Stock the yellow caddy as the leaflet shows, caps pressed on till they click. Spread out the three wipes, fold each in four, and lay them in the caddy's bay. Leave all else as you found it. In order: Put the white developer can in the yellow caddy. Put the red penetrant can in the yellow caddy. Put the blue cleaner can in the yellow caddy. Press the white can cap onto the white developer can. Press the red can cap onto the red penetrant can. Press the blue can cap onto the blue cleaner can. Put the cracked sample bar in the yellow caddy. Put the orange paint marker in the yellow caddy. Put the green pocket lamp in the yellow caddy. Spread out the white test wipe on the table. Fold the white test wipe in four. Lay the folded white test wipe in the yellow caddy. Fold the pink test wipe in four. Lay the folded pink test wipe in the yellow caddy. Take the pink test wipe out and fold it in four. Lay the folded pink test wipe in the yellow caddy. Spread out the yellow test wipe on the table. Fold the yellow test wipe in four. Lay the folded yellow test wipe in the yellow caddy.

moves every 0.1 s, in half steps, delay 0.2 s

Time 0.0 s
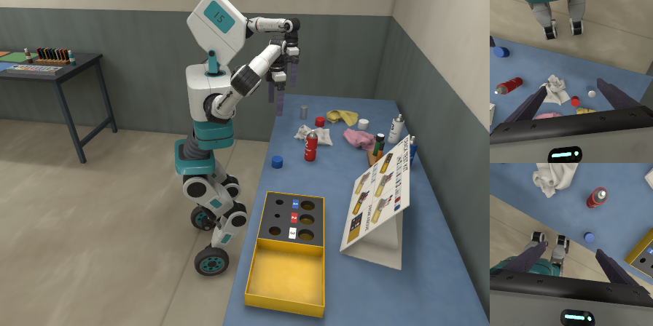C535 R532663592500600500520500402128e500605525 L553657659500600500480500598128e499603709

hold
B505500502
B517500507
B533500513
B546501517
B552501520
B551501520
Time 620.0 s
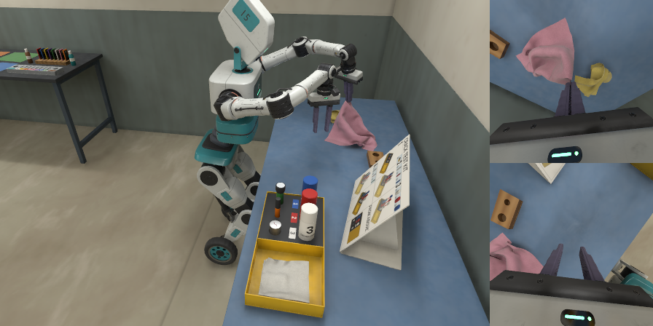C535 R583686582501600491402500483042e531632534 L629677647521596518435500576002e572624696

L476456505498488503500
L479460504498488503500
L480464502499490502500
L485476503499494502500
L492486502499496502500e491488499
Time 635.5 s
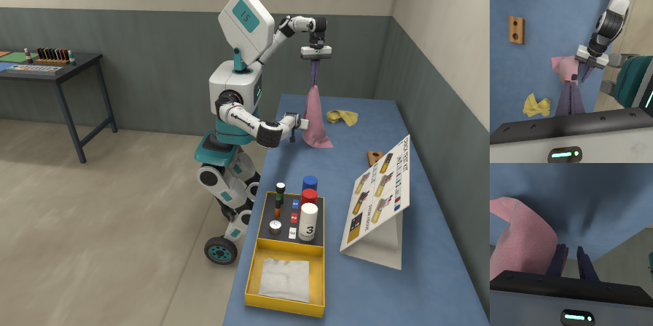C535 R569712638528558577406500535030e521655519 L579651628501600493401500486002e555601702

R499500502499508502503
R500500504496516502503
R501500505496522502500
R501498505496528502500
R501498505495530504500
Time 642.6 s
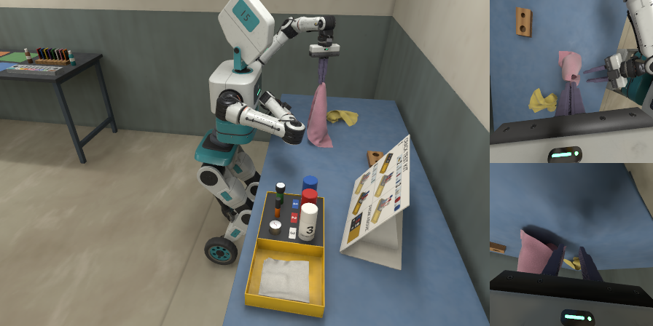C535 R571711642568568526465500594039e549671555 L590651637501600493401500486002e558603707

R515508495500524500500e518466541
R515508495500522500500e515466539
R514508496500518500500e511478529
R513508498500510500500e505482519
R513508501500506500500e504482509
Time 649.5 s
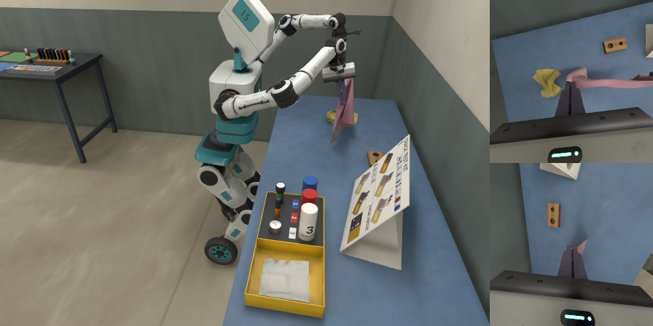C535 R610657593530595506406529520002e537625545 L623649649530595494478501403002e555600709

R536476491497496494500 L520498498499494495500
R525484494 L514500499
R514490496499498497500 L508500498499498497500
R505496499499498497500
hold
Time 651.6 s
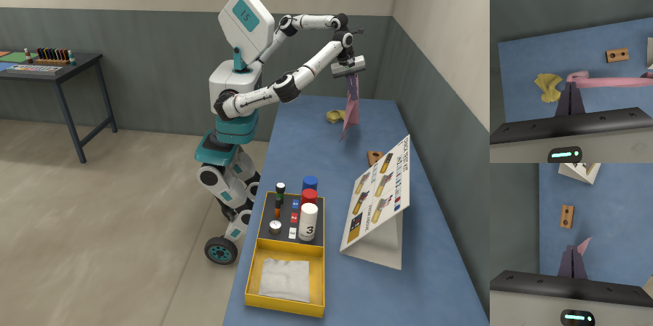C535 R618651591535594505407534516002e539622550 L628649649534594494482500402002e555600707

hold
L500500500500498500500
R500498500 L500500500499494502500
L500498500495490504500
R500496500 L500498500491486504500
L500498500486480504500
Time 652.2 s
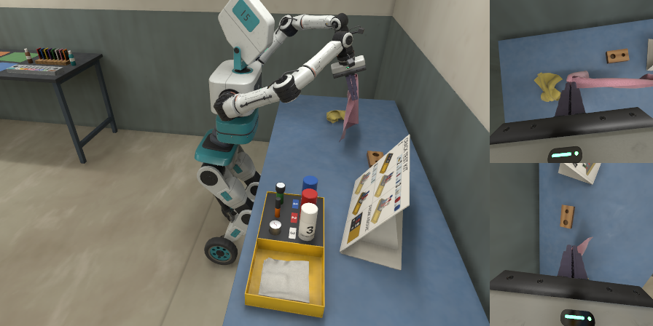C535 R618651591535594505407534516002e539622550 L628649649533594494486498401002e555601706

R499494502 L499496502483474506500
R500494500 L499496502482472508500
R500494500 L502496501484472507500
R500494500 L500498500484472507500
R500494500 L500498500483472506500
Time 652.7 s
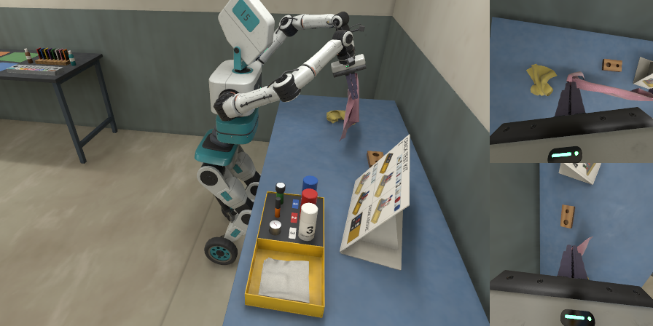C535 R618650591535594505407534516002e539622551 L628648649530595487507485401002e555601708

R500496500 L499496502483472506500e505508519
R500496500 L500496500484472507500
R500496500 L502496501483472509500
R500494500 L500496500482472508500
R500494500 L500496500483472506500
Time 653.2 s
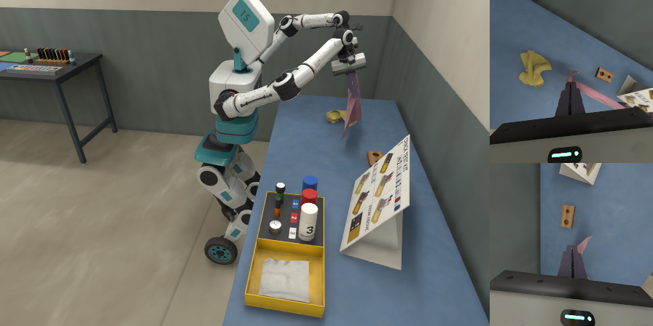C535 R618648591535594505407534516002e539621552 L628647649528594479537470412002e556602712

R500496500 L501496503484474507500
L500496500485474510500
L500498500484474512500
L501498503483474513500
L499498502485474514500
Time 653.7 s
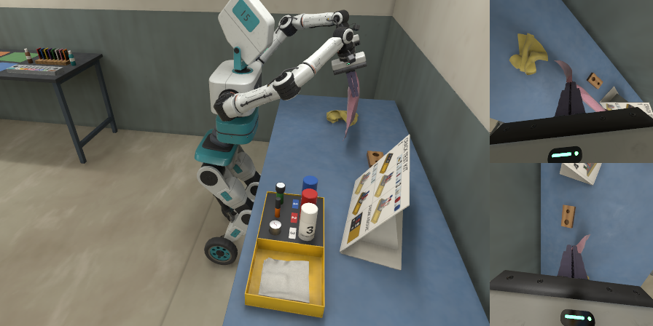C535 R618648591535594505407534516002e539621552 L628646649527592472561461431002e555602716

L500498500485474514500
L500496500486474513500
L502496501486474513500
L500496500484474512500e505510519
L500496500483472513500
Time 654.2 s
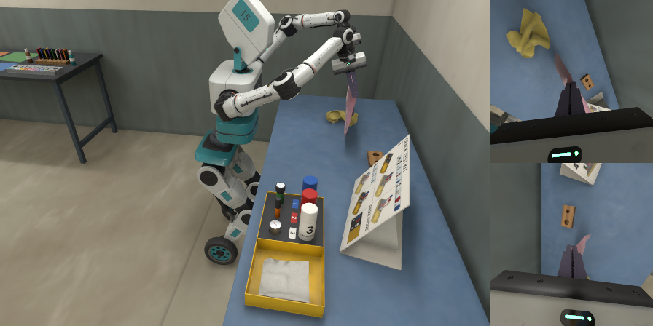C535 R618648591535594505407534516002e539621552 L628645649523591464580462454002e556603718

L501496503483474513500
L500496500486474513500
L500496500487476511500
L502496501488480509500
L501498503492486507500
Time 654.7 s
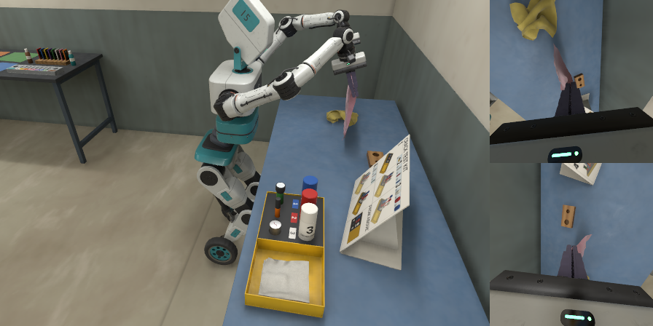C535 R618648591535594505407534516002e539621552 L628644649522588457592467479002e556605722

L500500500495492504500
hold
hold
hold
hold
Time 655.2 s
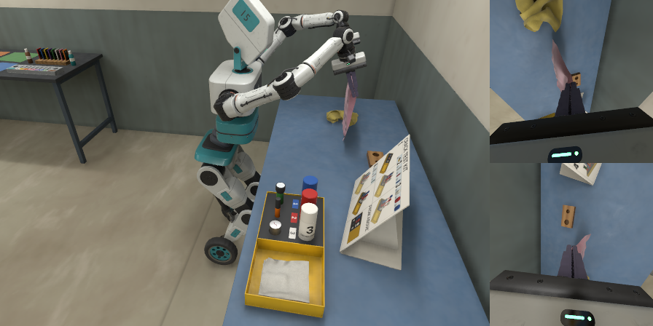C535 R618648591535594505407534516002e539621552 L628644649522586454595470490002e555605724

hold
hold
hold
hold
hold
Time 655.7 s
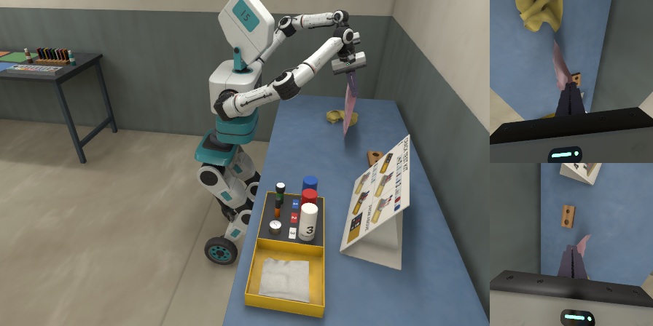C535 R618648591535594505407534516002e539621552 L628644649522586454595470490002e555605724

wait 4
R490498501 L490500501501500503500
R477498503501500503500 L477498503
R460496505501500505500 L461496507501500503500
R448496506500500507500 L448496509501502505500
R439496509502500508500e480490479 L439498509500502507500e483502534
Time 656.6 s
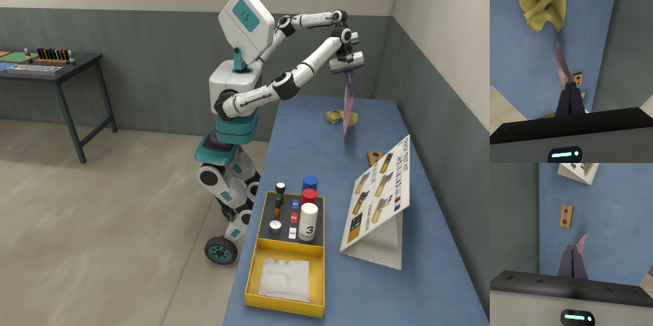C535 R613647592533594505407532517002e537620550 L623643650521586454595472490002e553604727

R435494508501500510500e477486480 L434498510500502507500e483506537
R432494509501500510500e473480482 L433498512503502506500
R434496510501500510500e473480482 L434496510503502506500
R434496510503500511500e473482482 L435496508502502508500
R436496511503500511500e470478485 L437496509501502510500e486506529
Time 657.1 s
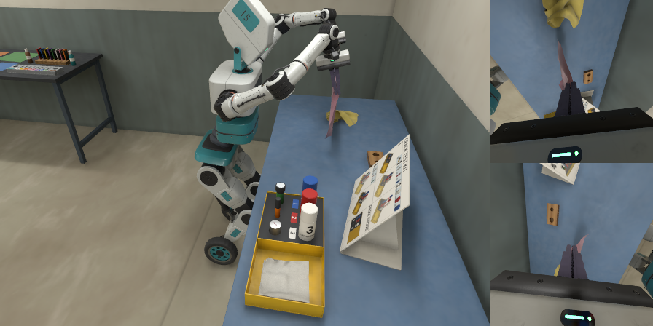C535 R597646594527596505405526517002e532617545 L607643652516588455596476488002e548604735

R437496509501500510500e471482486 L437498512502502508500e492516530
R439496509501498510500e479492488 L440500511502502508500
R442496508502498508500e482496487 L441498510502502508500
R447498508502500508500e478488490 L445498507500502507500
R448500509502500508500e473482491 L448500509501502505500
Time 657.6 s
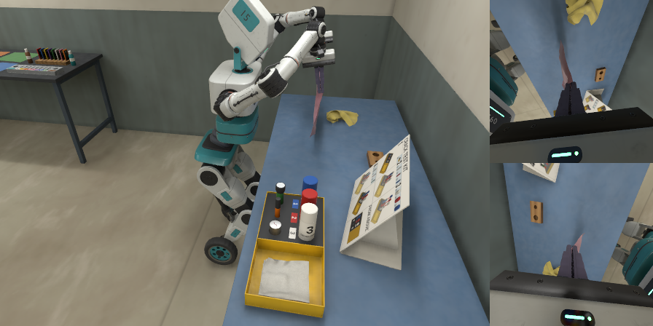C535 R578645597519598507403517517002e523613540 L589642655508589456598484486002e543605743

R450500510502500508500e476486493 L452500511503502506500
R451500508500500507500 L453500509502502508500
R454500508500500507500 L452500507500502507500e494510518
R453500509500500507500 L451500508501502505500e501516519
R450500510502500508500 L450502510503502506500
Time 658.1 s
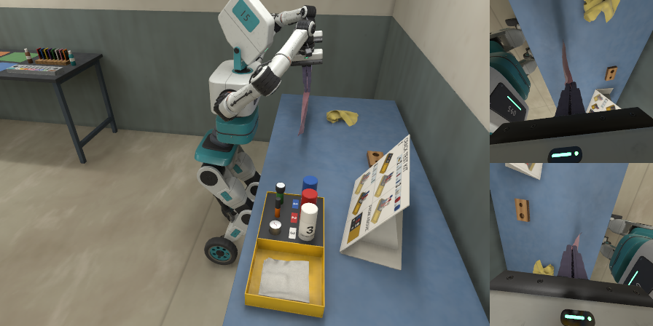C535 R565645599512599508402511517002e518610537 L575642657503590457598490485002e539607748

R449500507503500506500 L450500510502502508500
R452500507501500505500 L453500509500502507500
R456500509501500505500 L457500507501500505500
R461502507500500507500 L461502507501500505500
R469504505501500505500 L466504506501502505500
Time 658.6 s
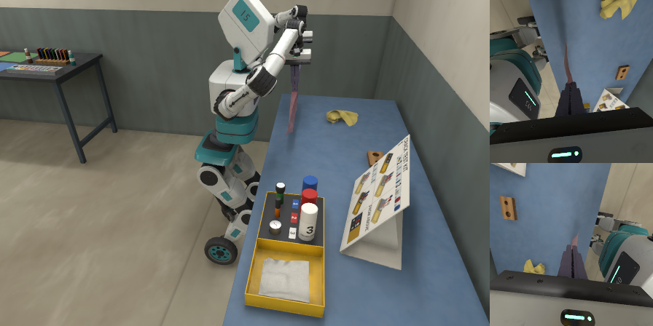C535 R552645601508599509402506518002e514609535 L563642659498591458599495484002e537609752

R474506505501500505500 L474506505
R476506505 L478506506501502503500e505512507
R479506504501500503500 L479506504500500504500e509516508
R482506503501500503500 L482508503
R485504503 L485506503501502503500
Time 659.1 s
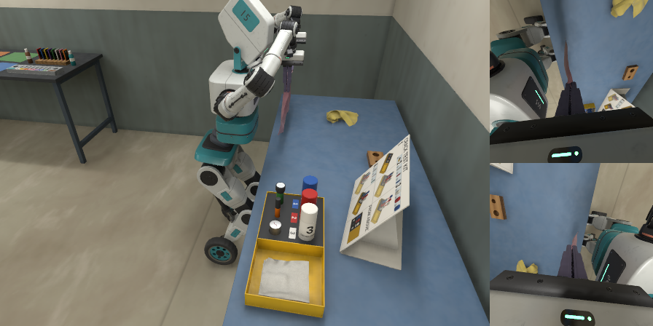C535 R544647603504599510402502518002e512610534 L554643661494591458599499483002e536612755

R490502501501500503500 L489502503
R495502501 L495502501
R497502501
L498500499
hold
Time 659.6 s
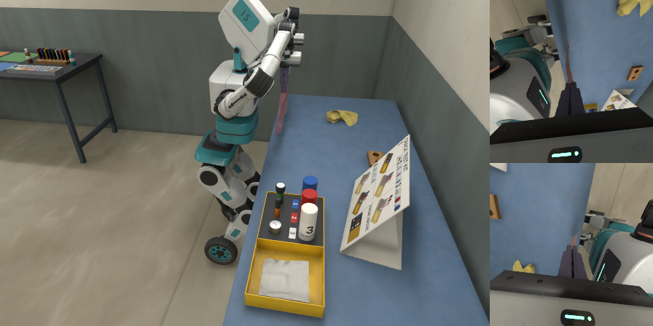C535 R541647603502599510402500518002e512610533 L552644661493591458598500482002e536612756

hold
hold
hold
R504504498 L504504500
R508510498e498500499 L509510501
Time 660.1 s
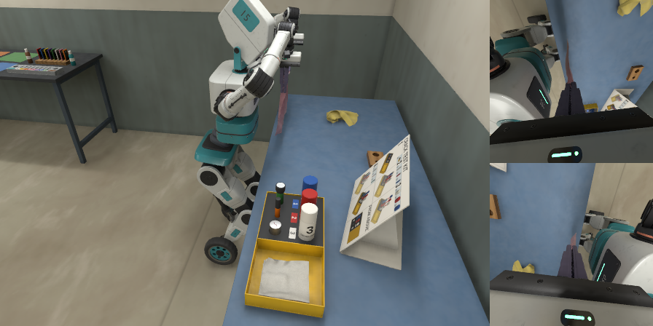C535 R541647603502599510402500518002e512610533 L551644661493591458598500482002e536612756

R513516498 L513516498
R518520497 L518520497
R521524496499500497500 L523526497501498498500
R524528495 L524528495
R526530495499500497500 L525530496499500497500
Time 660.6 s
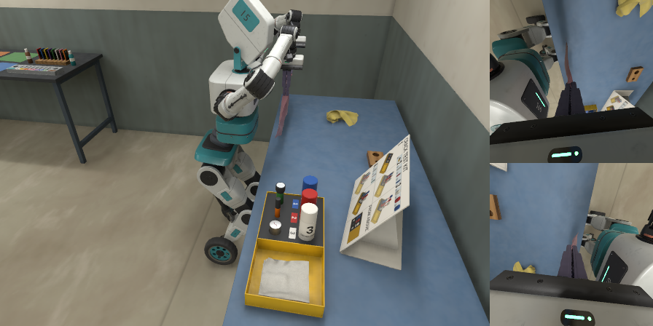C535 R545652602502599510402501518002e513611532 L556649661493591459599499483002e538614756

R529532494 L528532496499500497500
R531534495499500497500 L533534496499500497500
R534536494500500496500 L535536495499500497500
R536538493500500496500 L536540493500498496500
R539540493500500496500 L539540493500498496500
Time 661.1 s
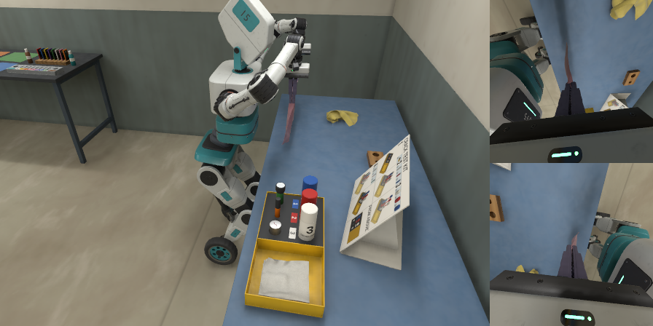C535 R553661601505599509402503518002e516616531 L564658659495591458598498483002e541617755

R540542491e511514497 L539542493500500496500
R539540493500500496500 L539540493499498495500
R538538494499500495500 L538540494
R536538493 L538538494499500497500
R539540493499500497500 L539538493499500497500
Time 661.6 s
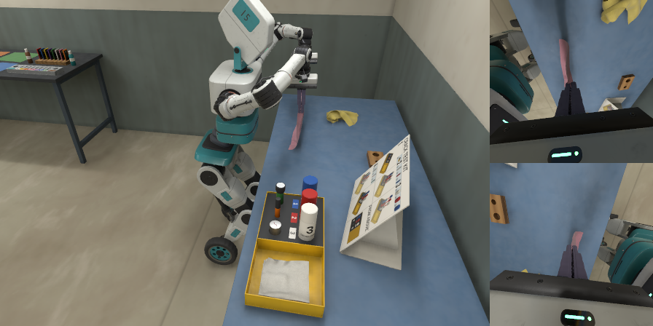C535 R564672599508599509402507517002e520620530 L574670657499591458599494484002e546620754

R539540493500500496500 L539540493500498496500e511504493
R539540493500500496500 L538540494499498495500e511504493
R537540492500500496500 L538540494
R538540494499500495500 L539540493500498496500
R539540493 L538540494500498496500
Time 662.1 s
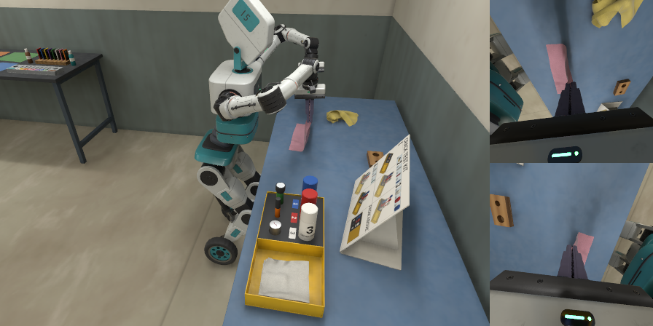C535 R575684597511599509402509517002e524626530 L585681655501590457598491484002e551622752

R537538492500500496500 L538538494
R537540492500500496500 L539540493498498496500
R537540492500500496500 L536540493499500495500
R538538494500500496500 L538538494500500496500
R538540494499500495500e514512508 L538538494500498496500
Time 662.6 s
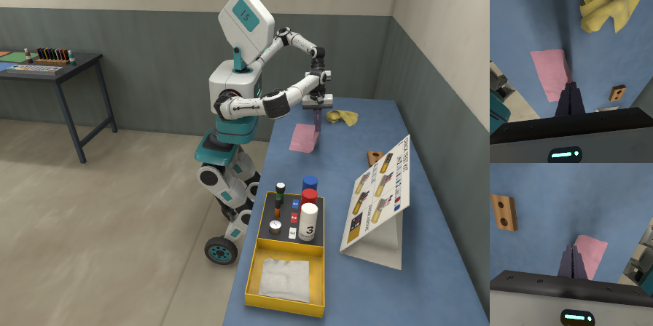C535 R585695595514599508402513517002e529631531 L596692654505590456598487485002e556625749

R539540493 L539540493499498495500
R539538493500500496500 L538540494
R536538493499500495500 L538538494499498497500
R534532494 L534534494500498496500
R531526495499500497500 L531528495
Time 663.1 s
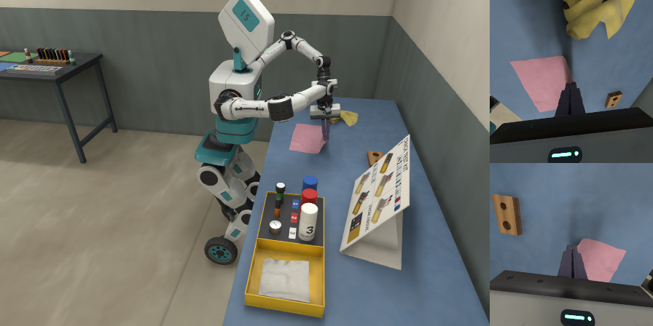C535 R595705594517598508403516517002e532635533 L605702652507589456598485486002e560629745

R529520494500500496500 L531522495499500497500
R526518495500500496500 L528522496499498497500
R526518495 L525520496499498495500
R526518495499500497500 L528520496
R526516495499500497500 L528520496499500497500
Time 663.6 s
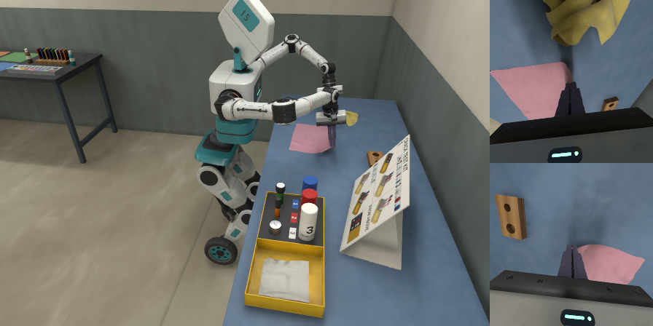C535 R604712592520598507403519517002e536640535 L614709650511589455597481487002e565633741

R526516495500500496500 L526520495499500497500
R528516496500500496500 L525520496499498497500
R526516495498500496500 L525520496500498496500
R526516495498500496500 L528520496
R526518495 L528520496499500497500
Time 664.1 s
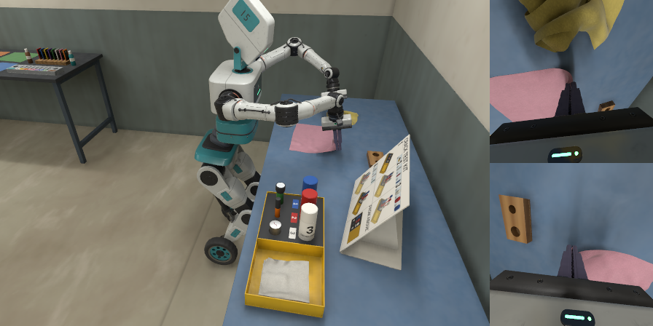C535 R611717591523597506404521517002e539643538 L621715649513588455597479488002e569636737

R524516495499500497500 L523518497499500497500
R521512496500500496500 L520514498
R514508496 L514510499501498498500
R508506498 L507506500
L504502500
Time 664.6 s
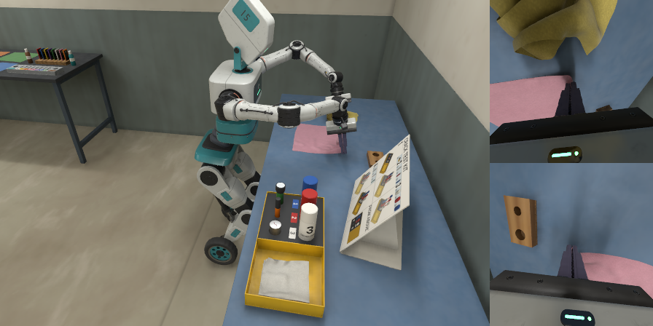C535 R617720590525597506404524517002e541645540 L627720648515588455597477488002e571639734

hold
hold
hold
R500500500500500500522 L500500500498500499522
hold
hold
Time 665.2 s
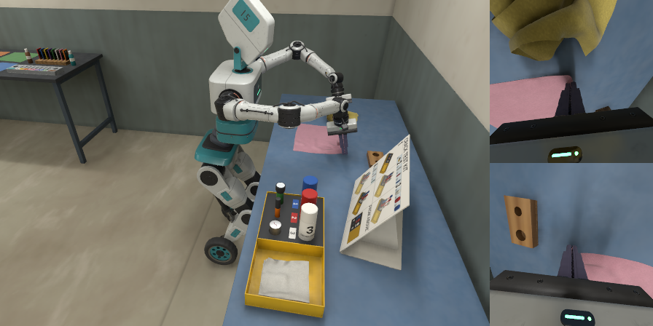C535 R618721590526596506404524517002e541646540 L628720648516588455597477488002e571640734

hold
hold
hold
hold
hold
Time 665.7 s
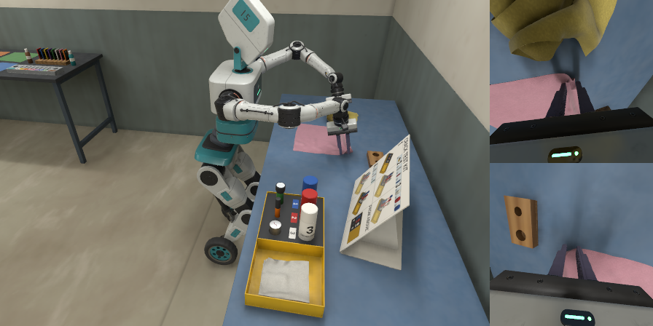C535 R618721590526596506404524517024e541646540 L628720648516588454597477488024e571640734

R504500498 L505500503503500499500
R510500494497500501500 L511502504
R517502491 L518502506504500500500
R521502492497502501500 L521502508505500499500
R522502490496502500500 L524502507505500499500
R522500490 L524502510505498499500e507494481
R525500489495500497500 L524502510505498499500
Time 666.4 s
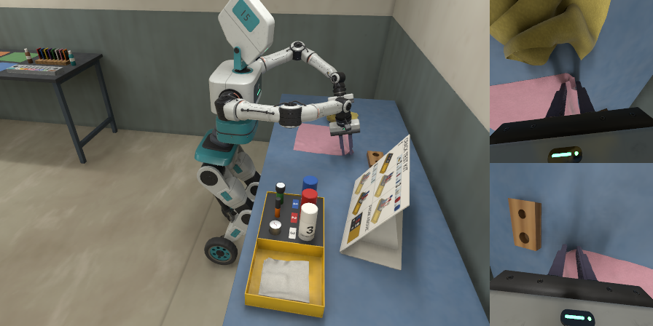C535 R621721588525597504404524517024e543646543 L632720649516589458596476487024e573640731

R525500489496500495500 L525500508506498497500
R526500487497502494500 L526500511506498497500
R528500488495502493500 L526498511506500497500
R524494491494500494500 L523494509506500497500
R517486494496500495500 L518488506506502494500
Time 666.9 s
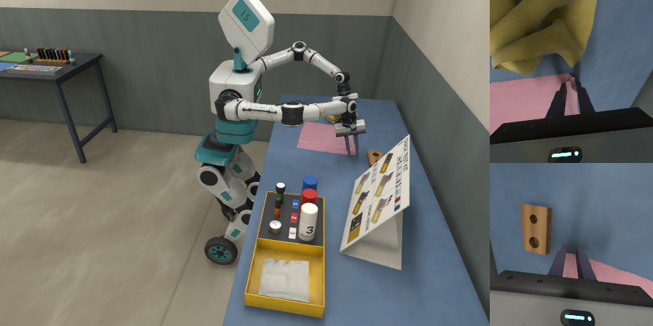C535 R628721584528596500406528517024e545647546 L639720652519591463596475487024e574639727

R510472494496502495500e498482503 L511474502507504492500
R504462498496502495500e496474502 L504466500507504492500
R500458500e496474502 L502462501505506491500
R500462500497500498500 L502464501505506491500
R500470500 L502470501504504493500
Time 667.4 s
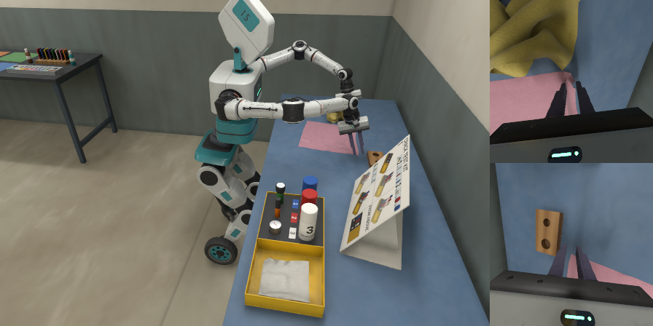C535 R632714583532594496407533516024e545643548 L642714653523592468594471483024e573635725

R499480502498502499500 L500482500504502498500
L500492500
L501498498
hold
hold
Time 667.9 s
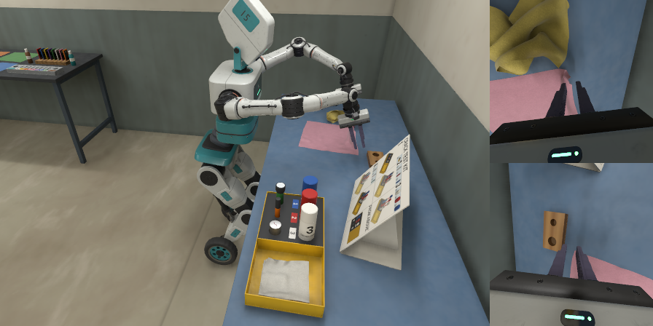C535 R632709583533594494407534517024e545640548 L643709653525592470592468479024e573632725

R500500500500500500518 L497498501501506498500
R501500503502500501500 L497498501504512498500
R499502506503500502500 L496496502508522498500
R498504508505500503500 L494496503511528497500
R498504508505502503500 L492494502512532495500
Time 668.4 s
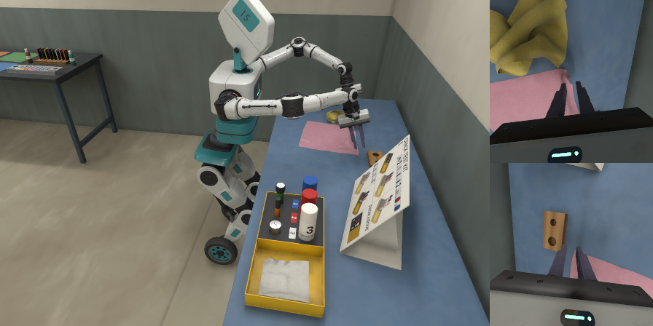C535 R632709584533594494407534517024e545640548 L642708653525592470591467475024e573632725

R498502508504502505500 L492494502512534495500
R499502509506502506500 L494494503512534495500
R499504509507500504500 L493494505512534495500
R498504508505500503500 L491492504512536495500
R498502508505502503500 L491492504512536495500
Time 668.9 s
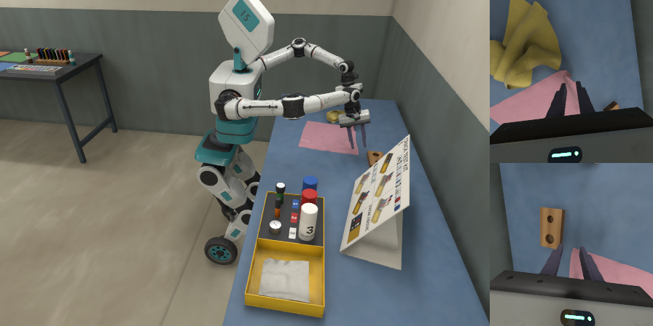C535 R631710586529596499406528520042e546642550 L640707654519595474576469442024e573633723

R498504511506502506500 L494494503512534495500
R499504509506502506500 L494494503514534496500
R498504508505502503500 L493494505514534496500
R498502508505502503500 L494494503512534495500
R498504508505500503500 L496494502510536494500
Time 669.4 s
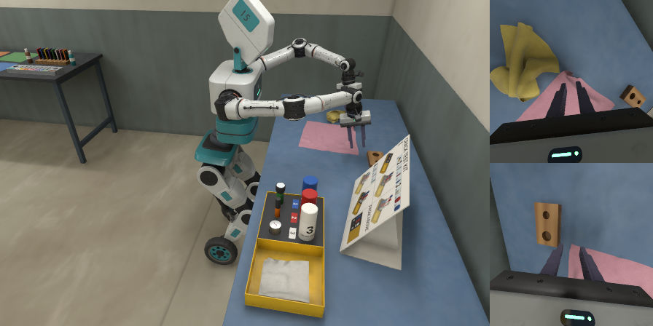C535 R631711589525597504405523523042e547643551 L638705655515597480550475417024e574633721

R500504507505500503500 L496498502507536495500
R501504505507502504500 L497500501505536496500
R501504505506502506500 L499502502505536496500
R500506504504502505500 L500502500505536496500
R500504504505502503500 L500504500504538498500
